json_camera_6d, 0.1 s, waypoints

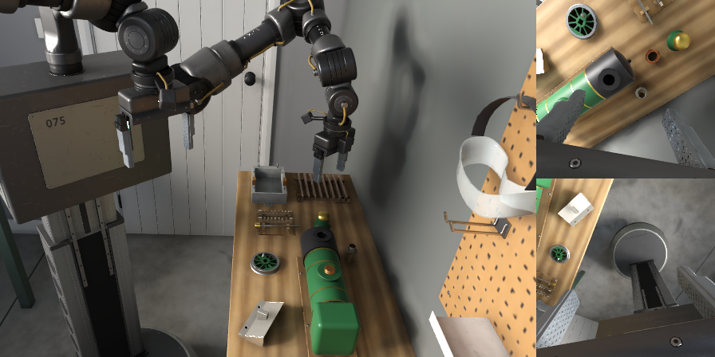R -200 -52 773, -6 84 54, -76 31 -57, 110. L 163 -18 1120, -6 84 54, 73 -33 60, 87. Base. Camera 875, 6 -84 -53
{"right": {"position": [-0.200, -0.052, 0.773], "rotation": [0.651, 0.439, -0.619, -0.757, 0.313, -0.574], "gripper": 0.110}, "left": {"position": [0.163, -0.018, 1.120], "rotation": [-0.682, -0.426, 0.595, 0.729, -0.331, 0.599], "gripper": 0.087}, "base": [0.000, 0.000, 0.000]}

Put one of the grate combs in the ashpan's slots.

{"right": {"position": [-0.199, -0.052, 0.774], "rotation": [0.651, 0.438, -0.620, -0.757, 0.312, -0.574], "gripper": 0.110}, "left": {"position": [0.139, -0.012, 1.188], "rotation": [-0.830, -0.339, 0.443, 0.555, -0.418, 0.719], "gripper": 0.038}, "base": [0.000, 0.000, 0.000]}
